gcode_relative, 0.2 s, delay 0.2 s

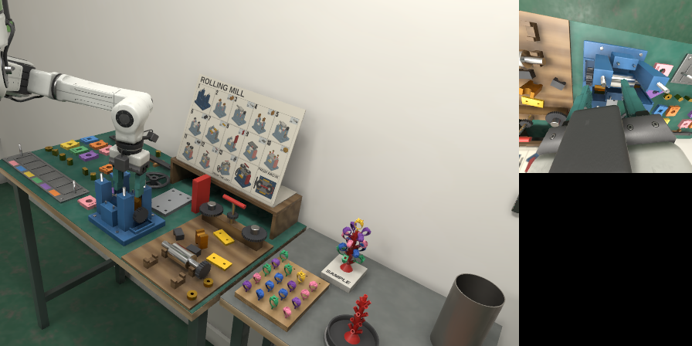R 662 61 141, -1 6 -100, -46 89 6, 55. Base. Camera 179 -851 741, 66 59 -46, 71 -70 12

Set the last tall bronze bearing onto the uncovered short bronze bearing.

G91 G1 X18.5 Y-29.0 Z10.4 A0.0 B0.0 C7.2 S55.0
